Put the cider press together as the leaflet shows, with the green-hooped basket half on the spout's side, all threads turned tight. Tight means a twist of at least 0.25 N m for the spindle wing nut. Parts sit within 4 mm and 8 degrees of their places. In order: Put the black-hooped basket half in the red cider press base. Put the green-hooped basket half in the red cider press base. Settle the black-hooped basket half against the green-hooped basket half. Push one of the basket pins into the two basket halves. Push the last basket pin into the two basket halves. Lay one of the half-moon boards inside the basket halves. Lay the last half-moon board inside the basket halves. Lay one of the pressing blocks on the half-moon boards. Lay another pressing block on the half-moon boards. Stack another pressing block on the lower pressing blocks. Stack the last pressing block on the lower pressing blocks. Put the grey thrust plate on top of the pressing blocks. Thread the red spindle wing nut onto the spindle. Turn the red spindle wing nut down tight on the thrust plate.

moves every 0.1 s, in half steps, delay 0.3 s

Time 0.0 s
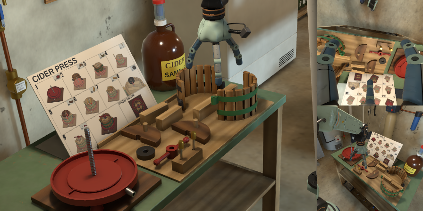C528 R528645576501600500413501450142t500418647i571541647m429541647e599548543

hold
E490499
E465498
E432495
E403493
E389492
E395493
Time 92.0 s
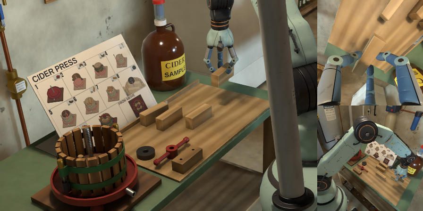C528 R538679654500600500417499556034t500471647i519512645m480512645e554571584

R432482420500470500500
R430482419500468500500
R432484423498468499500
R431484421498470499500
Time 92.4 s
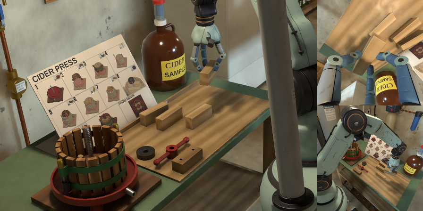C528 R525671638501600500407500538034t500470647i520512645m481512645e551563571

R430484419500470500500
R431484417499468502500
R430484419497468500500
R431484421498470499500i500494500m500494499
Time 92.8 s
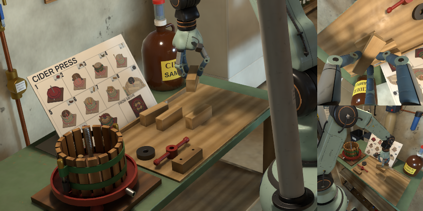C528 R510667621501600501401501515034t500470647i520512645m481512645e548558560

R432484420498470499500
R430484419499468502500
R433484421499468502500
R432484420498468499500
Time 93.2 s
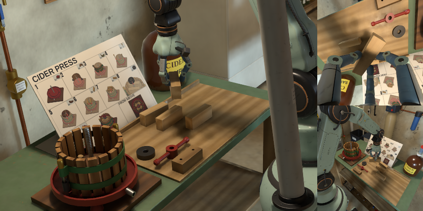C528 R495664604502600502400502491035t500470647i520512645m481512645e545555552

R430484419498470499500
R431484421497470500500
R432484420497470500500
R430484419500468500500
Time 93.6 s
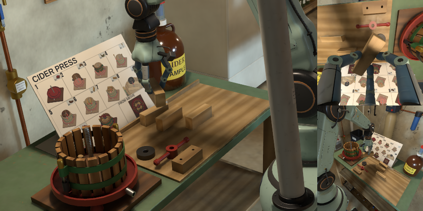C528 R480660586502600502405503468035t500470647i520512646m481512646e543554546

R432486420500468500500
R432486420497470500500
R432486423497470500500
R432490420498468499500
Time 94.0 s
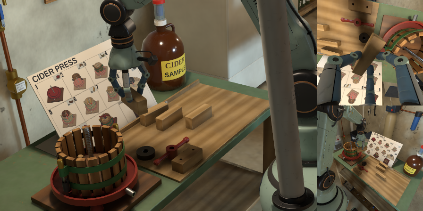C528 R465657569502600503415503447035t500470647i520512646m481512646e537555542

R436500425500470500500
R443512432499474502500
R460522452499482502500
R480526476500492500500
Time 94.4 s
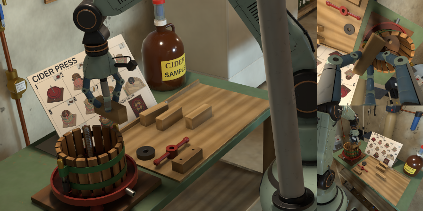C528 R448655550503600503432504427035t500470647i520512646m481512646e526560536

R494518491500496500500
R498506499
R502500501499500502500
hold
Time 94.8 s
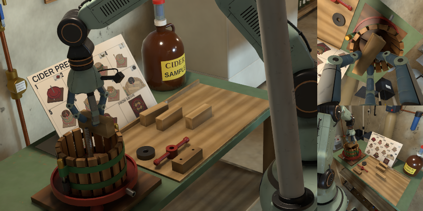C528 R443659543503600503439504421035t500470647i520512646m481512646e521563534

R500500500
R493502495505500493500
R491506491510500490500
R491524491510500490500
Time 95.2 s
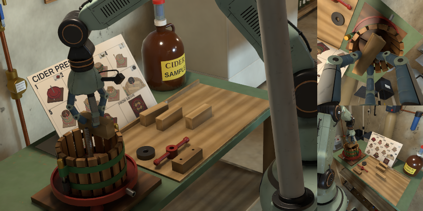C528 R443659543502600502439503421035t500470647i520512646m481512646e521563534

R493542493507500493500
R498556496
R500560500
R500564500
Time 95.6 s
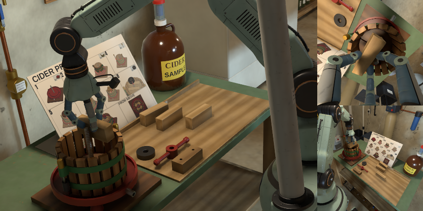C528 R441663541509599508439512421035t500470647i520512646m481512646e517566533

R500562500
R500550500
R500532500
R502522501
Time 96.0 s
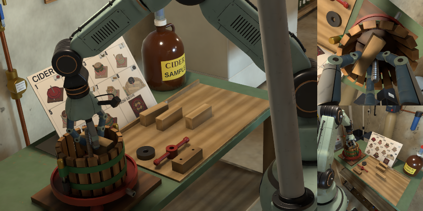C528 R441677541509599509439513421035t500470647i520512646m481512646e511571533

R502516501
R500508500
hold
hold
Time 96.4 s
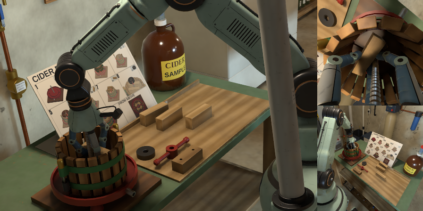C528 R441684541509599509439512421035t500470647i520512646m481512646e508575533

Rt500508497i499496498m500496499
Rt500503499i500498500m500498500
Rt500499500i501501500m499501500
Rt500497500i503502500m497502500
Rt500495500i505503500m495503500
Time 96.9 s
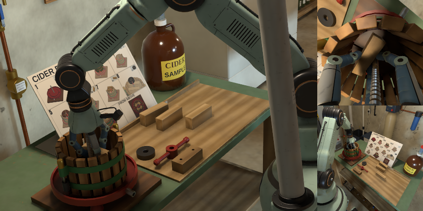C528 R441684541509599509439512421035t500470647i520512645m481512645e508575533

Ri508504501m491504501
Rm493503501
hold
hold
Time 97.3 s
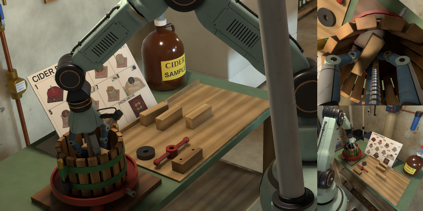C528 R441684541509599509439512421045t500465647i524515646m476514646e508575533

hold
R500480500t500501500
R500458500
R500444500t500502500
R503440502501502498500t500500499i503501500m497502500
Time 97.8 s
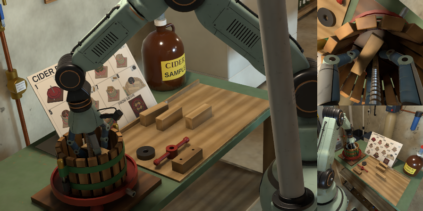C528 R441684541509599509439512421052t500464647i528517647m472516646e508575533

R516440519500510500500t500499500
R531442539500518503500t500499500
R550458560500528503500
R562478571500534503500
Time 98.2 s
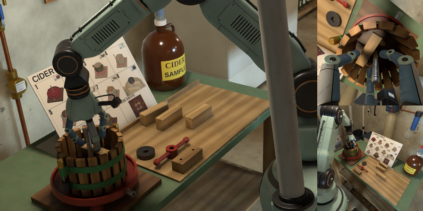C528 R441673541509599509439513422051t500465647i529517647m472517646e512571533

R564494575502536504500
R564502579502538504500
R567504579500538503500
R565506578500538503500
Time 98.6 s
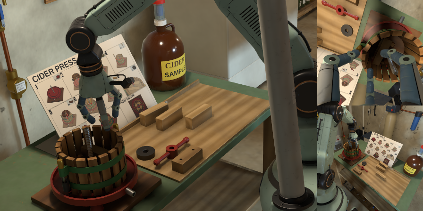C528 R451665553508599508425511435056t500464647i531518647m469518646e522563537

R563506577501536506500
R565504578502536504500
R566504576500538503500
R566506576500538503500
